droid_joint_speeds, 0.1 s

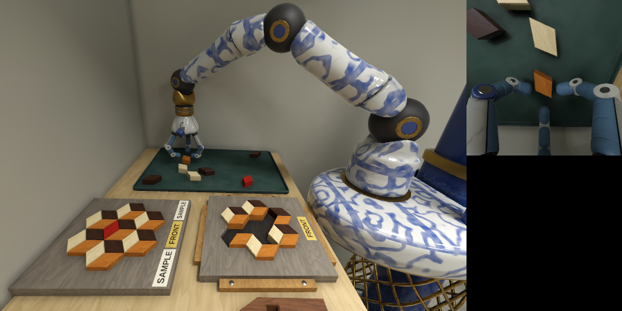R joints 13 52 -16 71 15 59 -3, 593 -222 23, 0 0 -100, 88 -47 0, 43, tips 0 -30 133, 25 15 133, -25 15 132. Torso joints 511. Base. Camera 462 467 338, -5 -91 -41, -100 3 5

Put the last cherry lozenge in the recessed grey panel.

[0.00, 0.02, 0.01, 0.03, 0.01, -0.05, 0.00, 0.70, 0.000, 0.000, 0.000, 0.000, 0.000, 0.000, 0.000, 0.000, 0.000, 0.000, 0.000, 0.000, 0.00]
